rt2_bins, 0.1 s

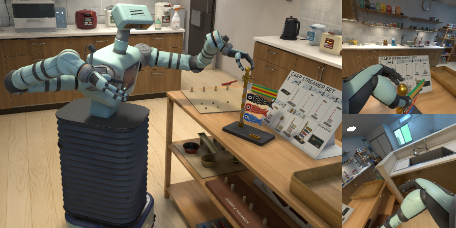R 296 -479 342, 72 57 -39, 53 -82 -21, 81, tips 13 -10 103, 18 89 104, 3 90 105. L 672 77 314, 49 -57 -66, -76 -66 0, 37, tips 12 -14 104, 20 -64 106, 5 -65 105. Base. Camera 748 -1523 732, -24 89 -39, 96 27 3

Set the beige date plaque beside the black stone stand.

0 128 128 128 128 128 128 0 128 128 128 128 128 128 128 128 128 126 131 130 128 128 128 134 128 128 128 128 128 128 128 128 128 128 128 128
